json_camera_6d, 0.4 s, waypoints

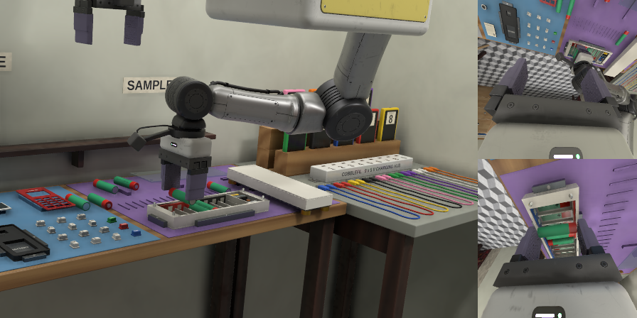R -107 55 1268, -9 97 23, -67 -22 71, 64. L -230 -215 1183, -9 97 22, 68 -10 73, 94. Base. Camera 405, 9 -97 -22
{"right": {"position": [-0.107, 0.055, 1.268], "rotation": [-0.738, 0.089, -0.669, -0.669, -0.224, 0.709], "gripper": 0.064}, "left": {"position": [-0.230, -0.215, 1.183], "rotation": [-0.729, -0.213, 0.650, 0.678, -0.104, 0.727], "gripper": 0.094}, "base": [0.000, 0.000, 0.000]}

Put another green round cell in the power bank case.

{"right": {"position": [-0.107, 0.068, 1.267], "rotation": [-0.738, 0.088, -0.669, -0.669, -0.223, 0.709], "gripper": 0.054}, "left": {"position": [-0.230, -0.216, 1.183], "rotation": [-0.729, -0.214, 0.650, 0.678, -0.104, 0.727], "gripper": 0.094}, "base": [0.000, 0.000, 0.000]}
